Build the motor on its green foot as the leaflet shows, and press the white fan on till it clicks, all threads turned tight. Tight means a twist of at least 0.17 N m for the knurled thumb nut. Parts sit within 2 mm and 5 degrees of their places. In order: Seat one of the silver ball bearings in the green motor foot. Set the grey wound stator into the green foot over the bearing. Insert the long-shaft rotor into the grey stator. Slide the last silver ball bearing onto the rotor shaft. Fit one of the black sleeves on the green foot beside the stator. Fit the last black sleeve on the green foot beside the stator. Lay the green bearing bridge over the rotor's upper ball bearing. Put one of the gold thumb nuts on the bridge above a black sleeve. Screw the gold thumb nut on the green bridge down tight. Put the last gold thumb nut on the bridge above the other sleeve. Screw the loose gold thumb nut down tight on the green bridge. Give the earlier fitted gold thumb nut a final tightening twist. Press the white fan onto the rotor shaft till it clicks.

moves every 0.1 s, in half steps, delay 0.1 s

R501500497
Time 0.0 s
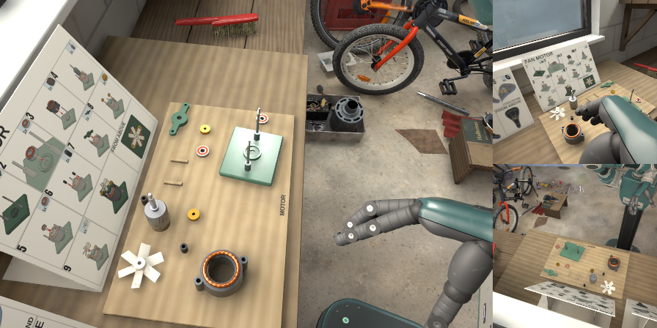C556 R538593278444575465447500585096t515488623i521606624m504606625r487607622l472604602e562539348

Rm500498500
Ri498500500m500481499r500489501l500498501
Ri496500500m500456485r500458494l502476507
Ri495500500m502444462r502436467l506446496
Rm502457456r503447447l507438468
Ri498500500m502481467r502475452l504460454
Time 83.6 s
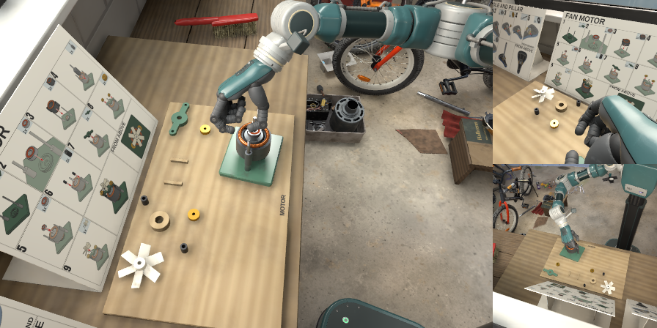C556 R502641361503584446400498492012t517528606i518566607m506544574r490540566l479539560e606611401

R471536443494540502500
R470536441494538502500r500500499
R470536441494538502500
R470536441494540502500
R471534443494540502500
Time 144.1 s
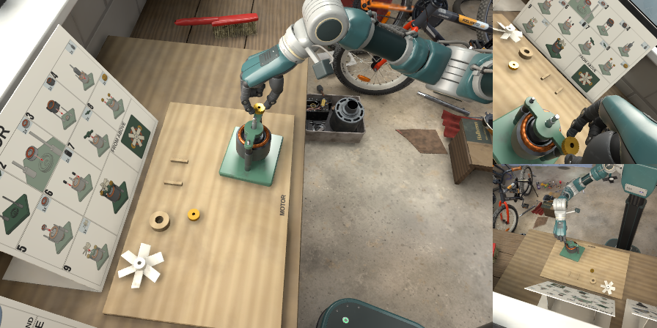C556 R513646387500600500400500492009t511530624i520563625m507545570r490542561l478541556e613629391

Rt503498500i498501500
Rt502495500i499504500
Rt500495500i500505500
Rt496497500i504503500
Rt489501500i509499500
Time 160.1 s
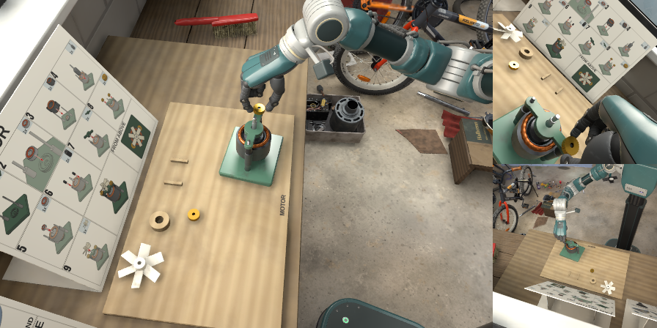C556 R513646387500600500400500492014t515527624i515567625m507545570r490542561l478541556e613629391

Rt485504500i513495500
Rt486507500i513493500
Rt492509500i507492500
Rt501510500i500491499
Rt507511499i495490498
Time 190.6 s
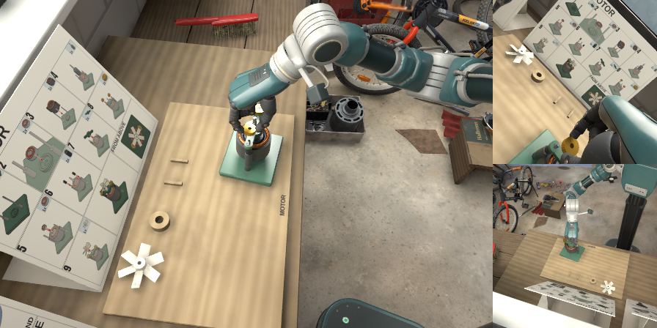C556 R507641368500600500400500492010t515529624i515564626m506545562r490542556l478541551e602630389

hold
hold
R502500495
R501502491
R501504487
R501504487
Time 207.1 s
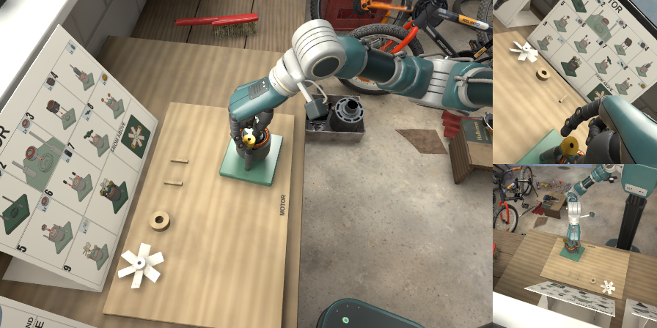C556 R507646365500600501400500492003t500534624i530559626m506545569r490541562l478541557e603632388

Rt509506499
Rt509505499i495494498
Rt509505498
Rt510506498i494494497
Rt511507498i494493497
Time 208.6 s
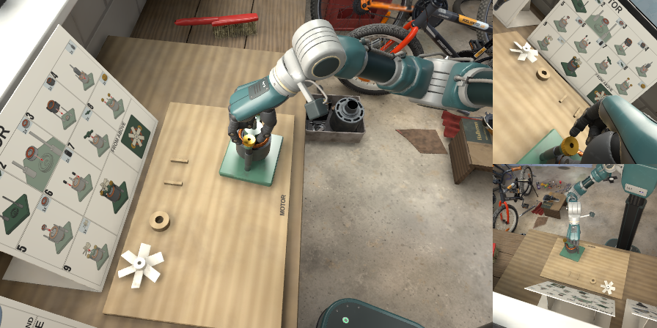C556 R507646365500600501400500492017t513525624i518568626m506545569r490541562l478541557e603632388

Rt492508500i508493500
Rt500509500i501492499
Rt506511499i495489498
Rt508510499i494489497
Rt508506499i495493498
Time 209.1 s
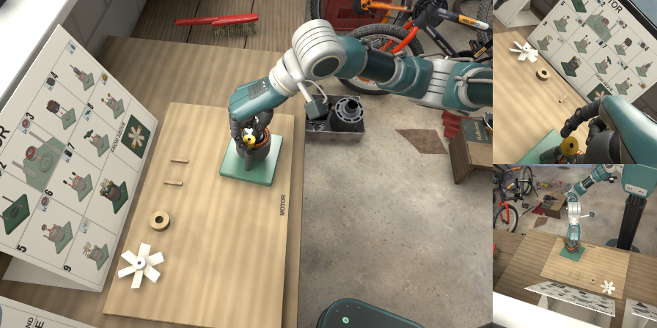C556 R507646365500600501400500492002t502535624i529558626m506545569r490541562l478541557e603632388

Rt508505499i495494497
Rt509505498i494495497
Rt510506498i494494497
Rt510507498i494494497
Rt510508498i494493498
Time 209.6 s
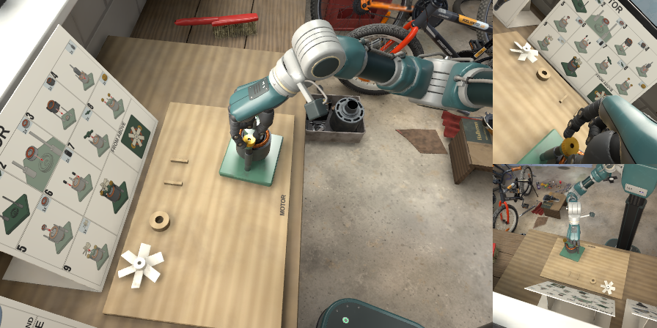C556 R507646365500600500400500492006t505532624i524561626m506545569r490541562l478541557e603632387

Rt510509497i495492497
Rt509509497i496491497
hold
Rt502498500i497502500
Rt501495500i499505500
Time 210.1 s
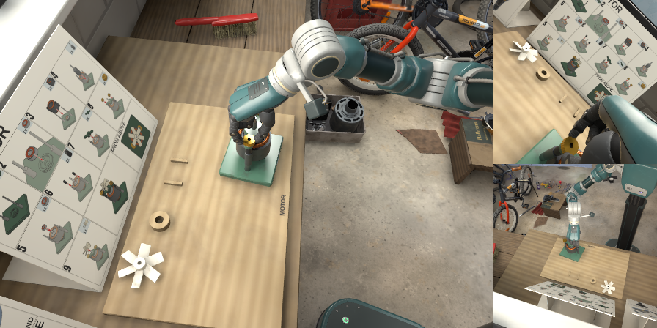C556 R507646365500600501400500492010t515530624i516564626m506545569r490541562l478541557e603632388

Rt499495500i500504500
Rt494497500i506502500
R501500497t488502500i511498500
Rt485506500i514494500
Rt489508500i510493500
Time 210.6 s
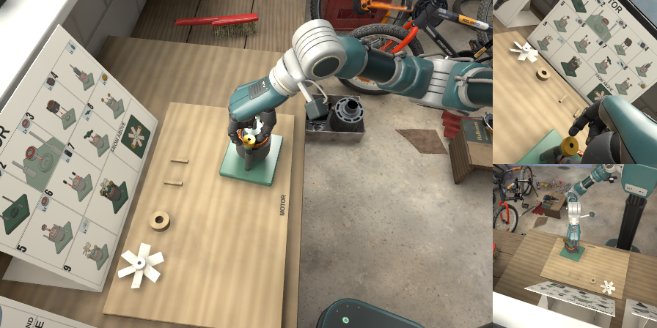C556 R507646365500600501400500492016t510525624i521568626m506545569r490541562l478541557e603632388

Rt497509499i504492499
Rt505510499i497490498
Rt508511499i494489497
Rt509506500i495493498
Ri495494498
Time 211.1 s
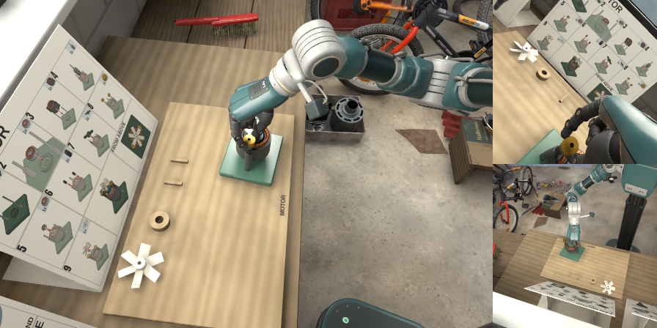C556 R507646365500600501400500492001t502535624i529558625m506545569r490541562l478541557e603632388

Rt509505499i495494498
Rt509506498i494494497
Rt510506498i494494497
Rt511507498i494493497
Rt510508497i494492497
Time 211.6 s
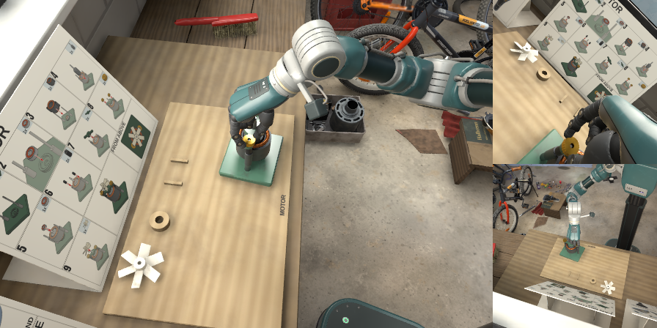C556 R507646365500600500400500492007t506532624i523562626m506545569r490541562l478541557e603632388

Rt509509497
Rt508510497i497491497
Rt503499500i498501500
Rt501496500i498504500
Rt500495500i500504500
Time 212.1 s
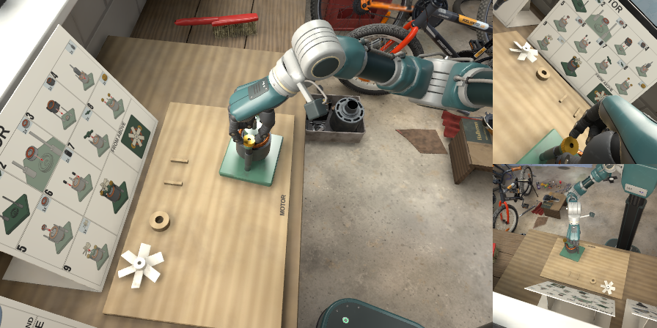C556 R507646365500600501400500492010t515530624i516565626m506545569r490541562l478541557e603632388

Rt496496500i503503500
Rt490500500i509500500
Rt486505500i514495500
Rt487508500i513493500
Rt494508499i507492499
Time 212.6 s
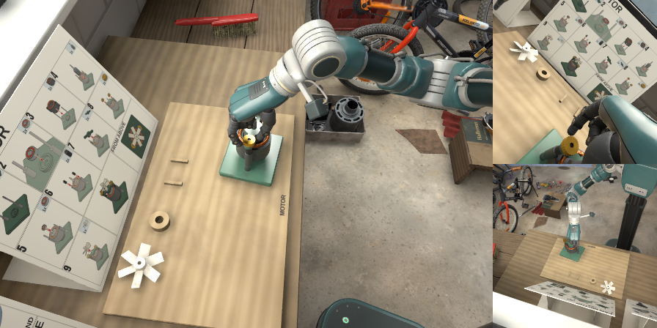C556 R507646365500600501400500492015t506526624i524567626m506545569r490541562l478541557e603632388

Rt502509499i499491498
Rt507510499i494489498
Rt509507500
hold
Rt508506499i495494497
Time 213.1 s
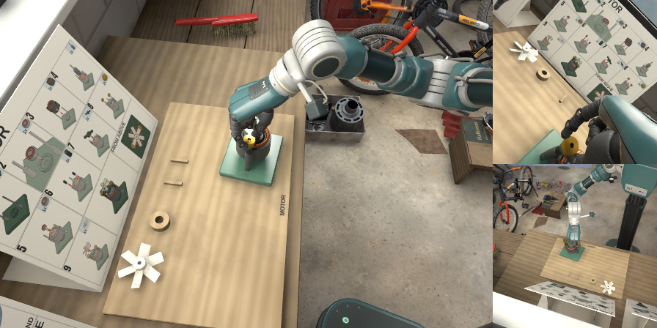C556 R507646365500600500400500492002t502535624i528558626m506545569r490541562l478541557e603632387

Rt509506498i494495497
Rt510506498i494495497
Rt511507498i494494498
Rt510508497i494493497
Rt510509497i494492497
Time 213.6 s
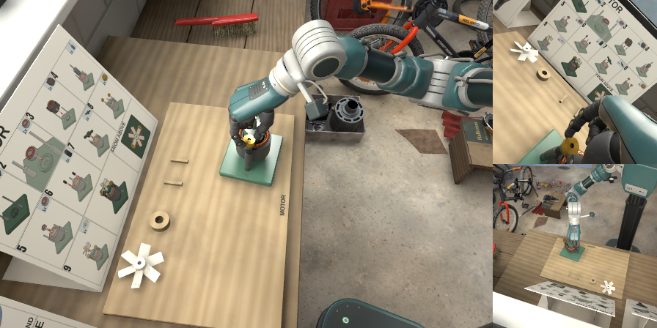C556 R507646365500600500400500492007t507531624i523562626m506545569r490541562l478541557e603632387

Rt509509497
Rt504499500i497500500
Rt501497500i498502500
Rt500495500i499504500
Rt498496500i501503500
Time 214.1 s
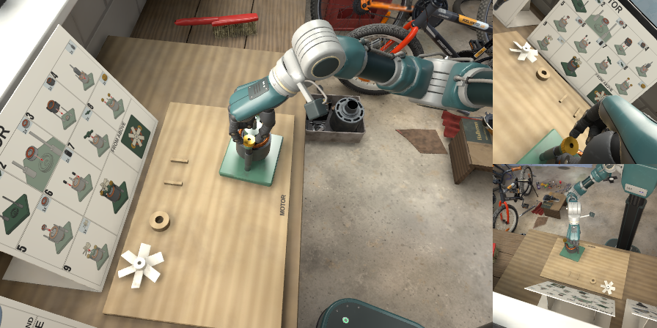C556 R507646365500600501400500492012t515528624i516566626m506545569r490541562l478541557e603632388

Rt493499500i507501500
Rt487503500i512497500
Rt486507500i514494500
Rt490508500i509493500
Rt499509500i502492499
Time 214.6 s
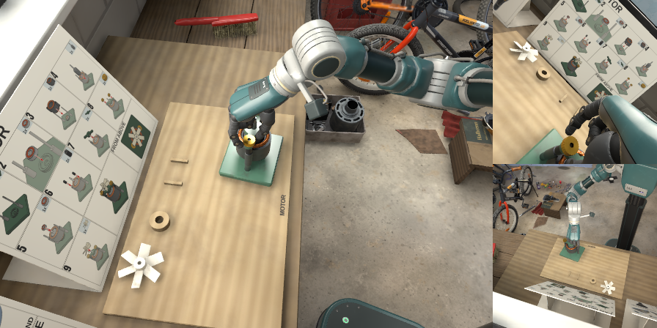C556 R507646365500600501400500492013t503528624i527565626m506545569r490541562l478541557e603632388

Rt506510499i496490498
Rt509510498i494489497
Rt508506499i495493498
Rt508505499
Rt509505499i495494497
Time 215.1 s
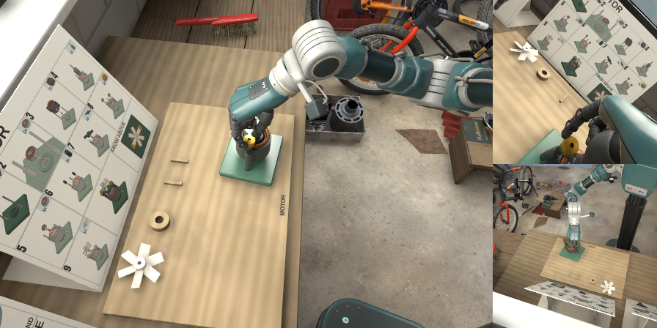C556 R507646365500600500400500492002t502535624i528558626m506545569r490541562l478541557e603632387

Rt510506498i495494497
Rt511506498i494494497
Rt511507498i494493498
Rt510508497i494492497
Rt509509497i495491497
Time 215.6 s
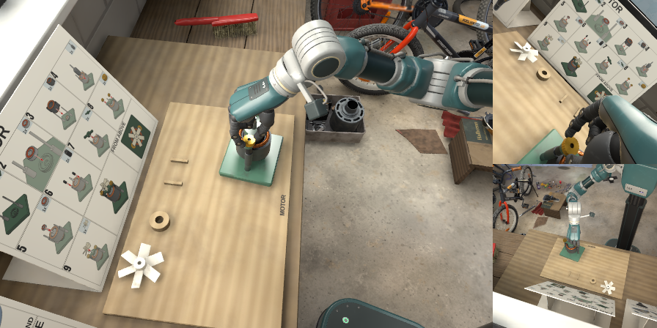C556 R507646365500600500400500492008t509531624i522562626m506545569r490541562l478541557e603632387

Ri496491497
Rt502499500i497501500
Rt500496500i499504500
Rt498495500i500504500
Rt494497500i504502500
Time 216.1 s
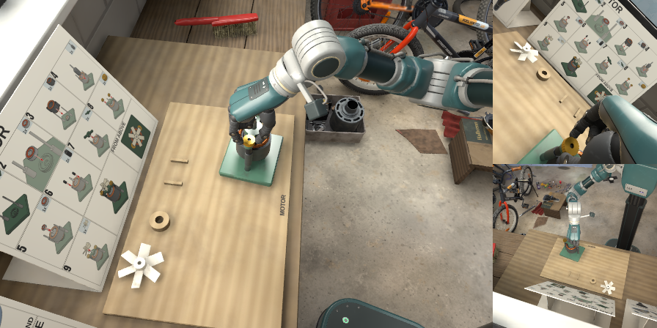C556 R507646365500600500400500492012t516528624i515566626m506545569r490541562l478541557e603632387

Rt488501500i510499500
Rt485505500i514495500
Rt487507500i512493500
Rt495508500i505492499
Rt504510499i498491498
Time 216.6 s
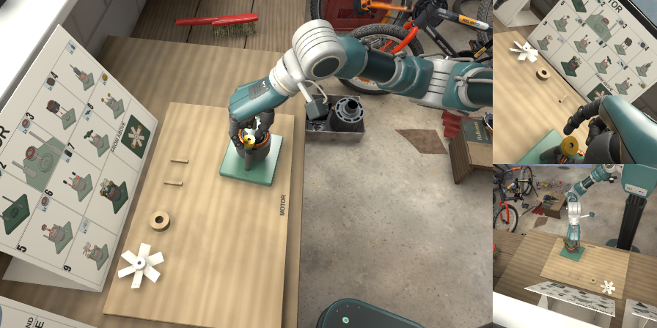C556 R507646365500600501400500492011t501529624i529564626m506545569r490541562l478541557e603632388

Rt509511499i494489497
Rt509507499i494492498
Ri495493498
Rt508505499i495494498
Rt509505499i495494497
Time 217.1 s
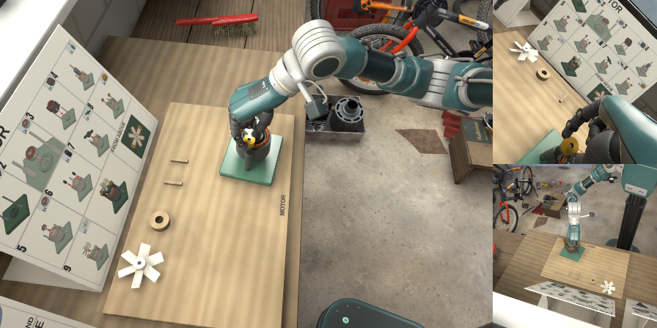C556 R507646365500600500400500492002t503535624i527559626m506545569r490541562l478541557e603632388

Rt510506498i494494497
Rt511506498i494493497
Rt511507497i494493497
Rt511508497i495491497
Ri496491497
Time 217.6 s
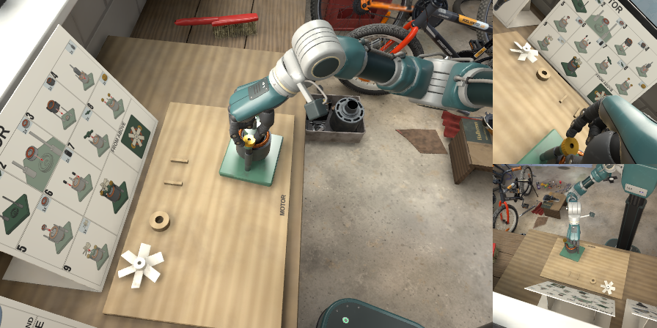C556 R507646365500600500400500492009t509531624i520563626m506545569r490541562l478541557e603632387

Rt504499500i497500500
Rt502497500i499503500
Rt501495500i500504500
Rt498496500i503503500
Rt491499500i508500500
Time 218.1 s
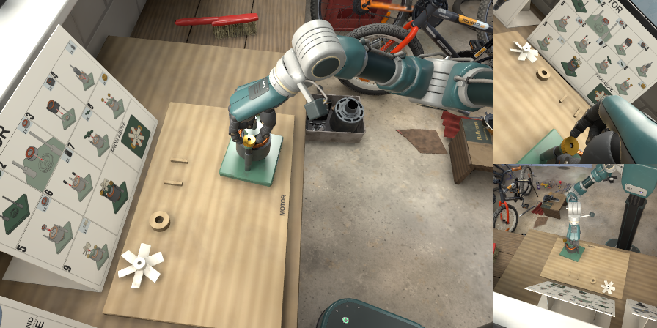C556 R507646365500600501400500492014t515527624i515567626m506545569r490541562l478541557e603632388

Rt486504500i513496500
Rt485507500i513493500
Rt492508500i508493499
Rt500509500i500492499
Rt507511499i495490498
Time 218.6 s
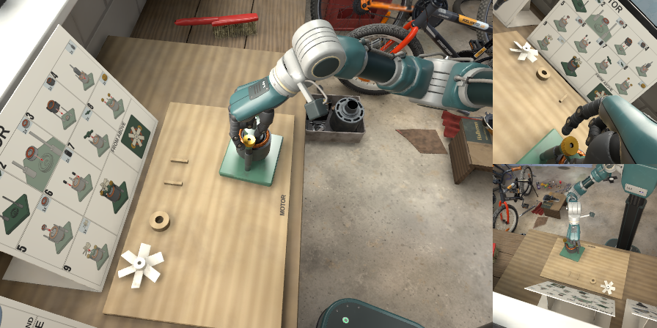C556 R507646365500600501400500492008t499531624i531562626m506545569r490541562l478541557e603632388

Rt508510499i494490498
R501500497t508506499i495493498
Rt509505500i496494498
Rt509505499i495494497
Rt510505498i495494497
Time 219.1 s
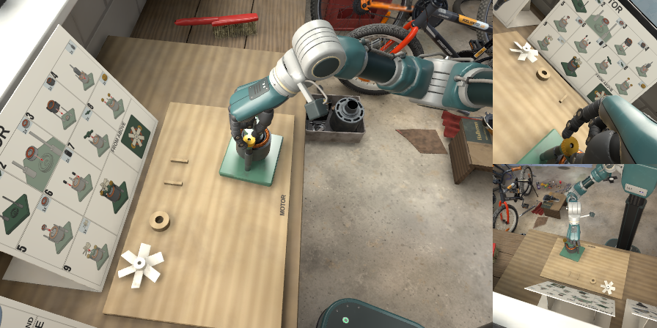C556 R507646365500600500400500492002t503535624i527559626m506545569r490541562l478541557e603632387

Rt511506498i494494497
Rt511507497i494493497
Rt511508497i494492497
Ri495491497
Rt508509497
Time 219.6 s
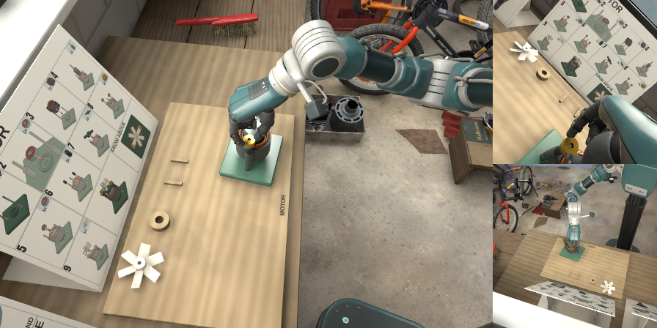C556 R507646365500600500400500492009t511531624i519564626m506545569r490541562l478541557e603632387

Rt503498500i498502500
Rt501495500i499505500
Rt499495500i501504500
Rt494497500i506502500
Rt488502500i512498500
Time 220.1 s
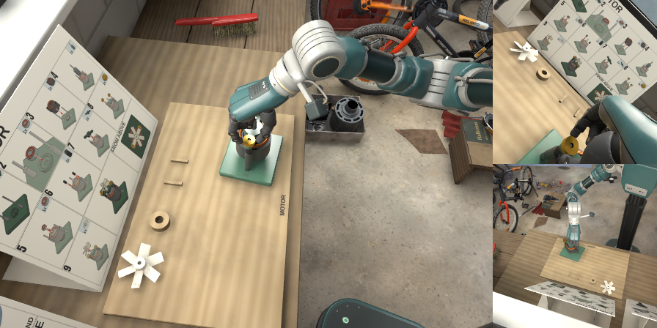C556 R507646365500600501400500492015t515526624i515568626m506545569r490541562l478541557e603632387

Rt485506500i514494500
Rt489508500i510492500
Rt497509500i503492499
Rt504510499i496490498
Rt508511499i494490497
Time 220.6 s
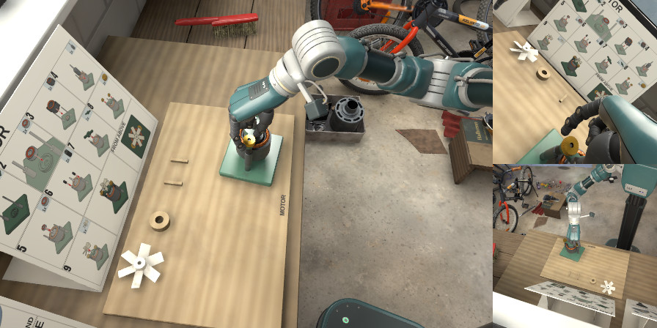C556 R507646365500600501400500492006t500532624i531561626m506545569r490541562l478541557e603632388

Rt508506500
Rt509505500i496494498
Rt509505499i495494498
Rt510505499i495494498
Rt510506498i494494497
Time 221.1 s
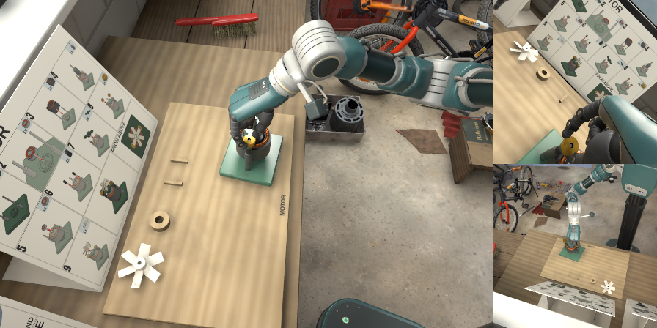C556 R507646365500600501400500492003t504534624i527559626m506545569r490541562l478541557e603632387

Rt511507497i494493497
Rt511508497i494493497
Rt510508497i495491497
Ri496491497
Rt503499500i497501500
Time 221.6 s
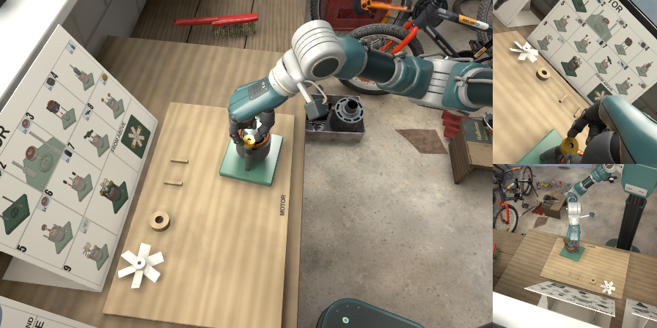C556 R507647365500600500400500492009t512530624i518564626m506545569r490541562l478541557e603632387

Rt502496500i499504500
Rt501495500i500504500
Rt497496500i504503500
Rt490500500i509499500
Rt485505500i513495500
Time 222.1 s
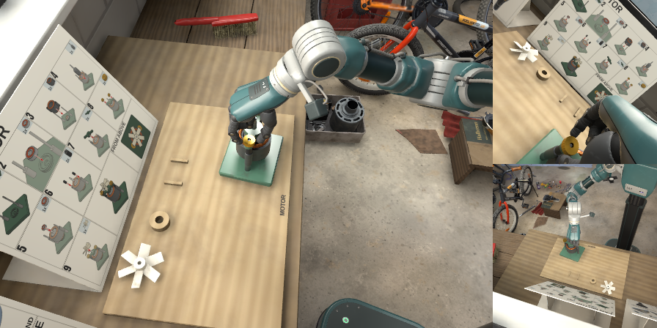C556 R507646365500600501400500492016t515525624i516568626m506545569r490541562l478541557e603632387

Rt486508500i512493500
Rt493508500i506493500
Rt502509500i499491499
Rt508511499i495489498
Rt510507500i495492498
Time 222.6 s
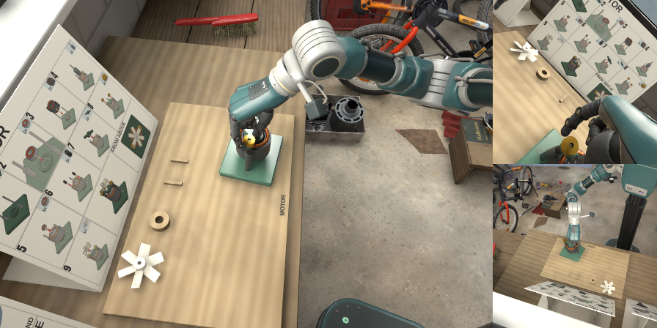C556 R507646365500600501400500492004t500534624i530560626m506545569r490541562l478541557e603632388

Rt508506499
Rt509505499i495494497
Rt509505498i495494497
Rt510506498i494494497
Rt511506498i494493497
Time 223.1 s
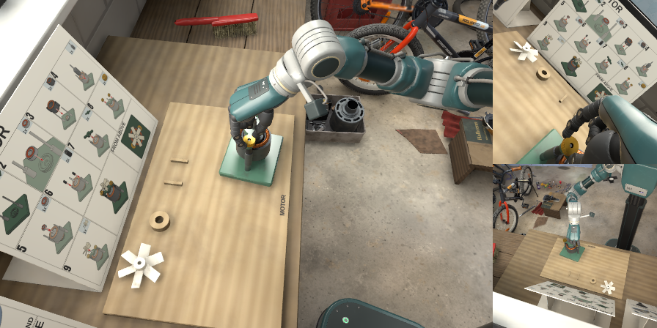C556 R507646365500600500400500492004t504533624i526560626m506545569r490541562l478541557e603632387

Rt511507498i494493497
Rt510508497i494492497
Rt508509497i495491497
Rt504499500i496500500
Rt502497500i498502500
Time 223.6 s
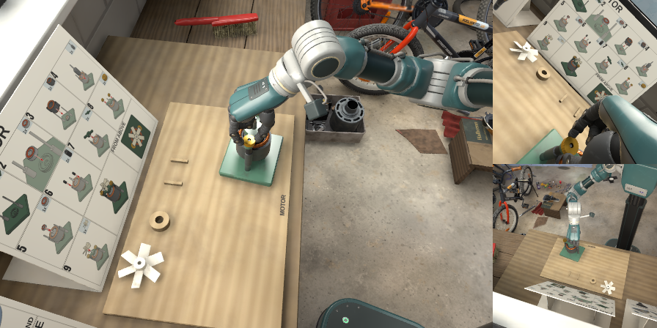C556 R507647365500600500400500492010t513530624i517564626m506545569r490541562l478541557e603632387

Rt501495500i500504500
Rt499496500i502503500
Rt493498500i507501500
Rt487503500i512497500
Rt485507500i513494500
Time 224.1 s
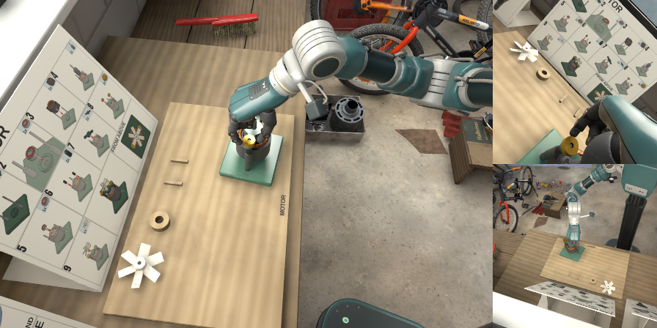C556 R507646365500600501400500492017t513525624i518568626m506545569r490541562l478541557e603632388

Rt490508500i509493500
Rt498509500i502492499
Rt506510499i496490498
Rt509511499i494489497
Rt509506499i495493498
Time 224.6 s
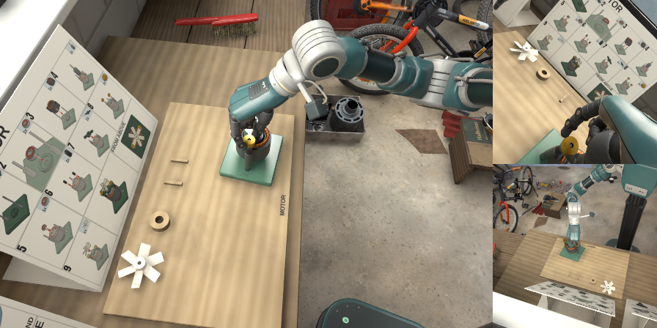C556 R507646365500600501400500492002t501535624i529559626m506545569r490541562l478541557e603632387

hold
Rt509505499i495494498
Rt510505498i495494497
Rt511506498i494494497
Rt511507498i494493497
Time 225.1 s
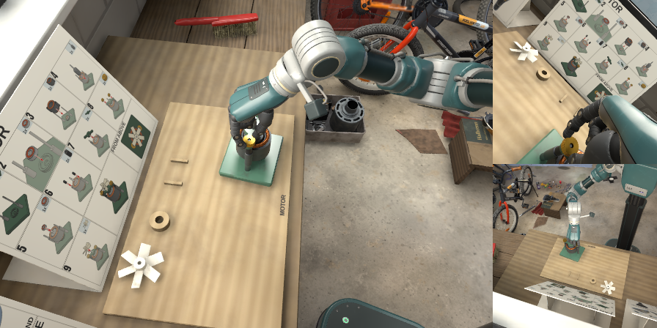C556 R507646365500600500400500492005t505533624i525561626m506545569r490541562l478541557e603632387

Rt510508497i494492497
Rt509509497i495491497
Rt508509497
Rt503498500i497501500
Rt502495500i499504500
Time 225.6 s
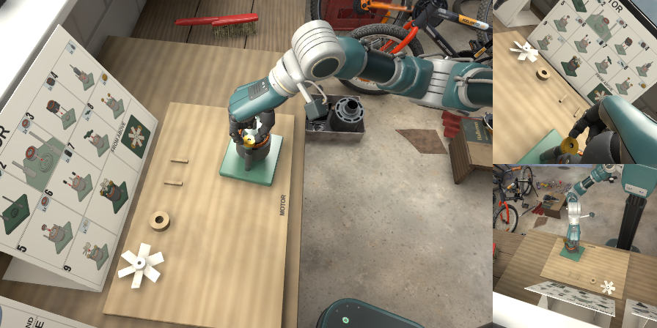C556 R507647365500600501400500492010t514530624i516564626m506545569r490541562l478541557e603632387

Rt500495500i500504500
Rt495497500i505502500
Rt489501500i511499500
Rt485506500i514495500
Rt487507500i512493500
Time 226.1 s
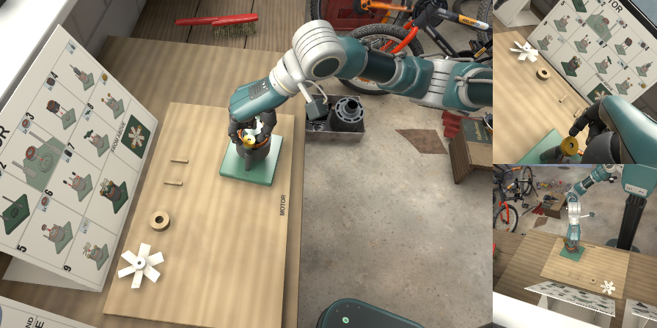C556 R507646365500600501400500492016t511525624i520568626m506545569r490541562l478541557e603632388

Rt495508500i504492499
Rt503510499i497491498
Rt508511499i494489497
Rt509507499i495492498
Ri496493498
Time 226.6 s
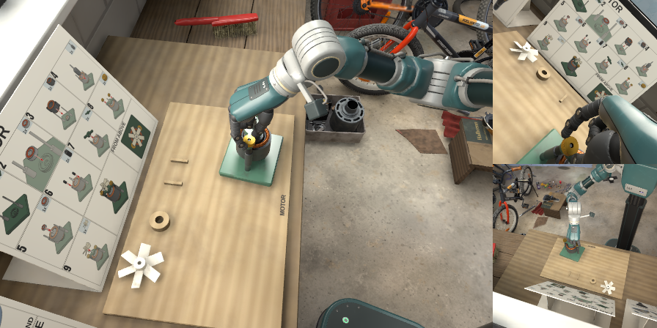C556 R507646365500600501400500492001t501535624i528558625m506545569r490541562l478541557e603632387

Rt509505499i495494498
Rt509505499i494494498
Rt510506498i494494497
Rt511507498i494494497
Rt511508497i494493497
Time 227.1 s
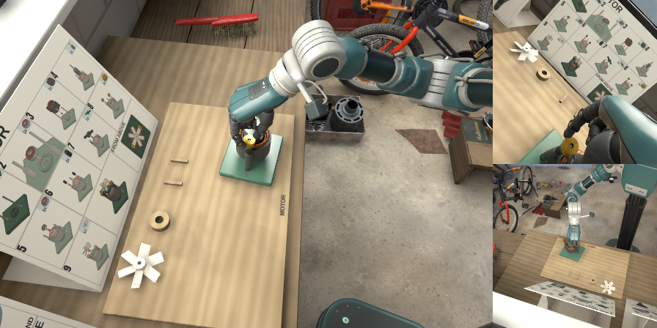C556 R507646365500600500400500492006t506532624i524561626m506545569r490541562l478541557e603632387

Rt510509497i495492497
Rt508509497i496491497
Rt503499500i497500500
Rt501496500i498503500
Rt501495500i500504500
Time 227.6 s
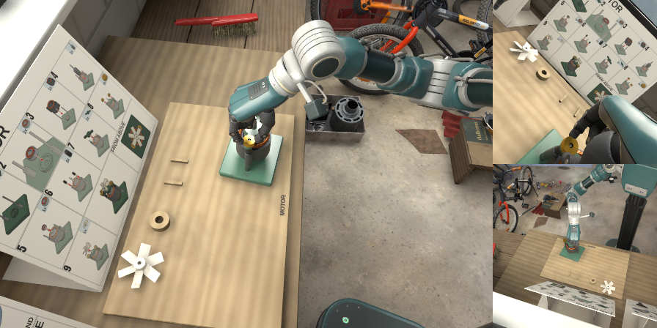C556 R507647365500600501400500492010t515530624i516565626m506545569r490541562l478541557e603632387

Rt498496500i503503500
Rt492499500i508500500
Rt486504500i513496500
Rt485507500i513493500
Rt492508500i508493500
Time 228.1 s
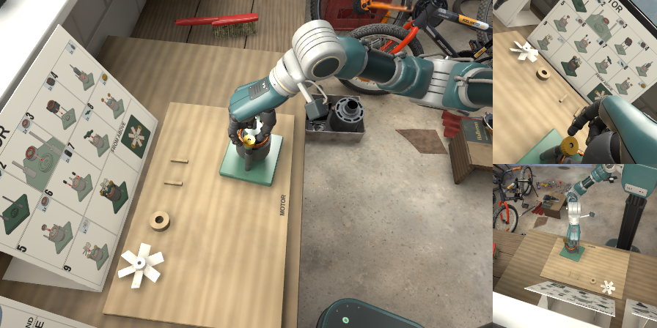C556 R507646365500600501400500492015t508526624i523567626m506545569r490541562l478541557e603632388

Rt500509500i500492499
Rt507511499i495490498
Rt508510499i494490497
Rt508506499i495493498
Rt509505499
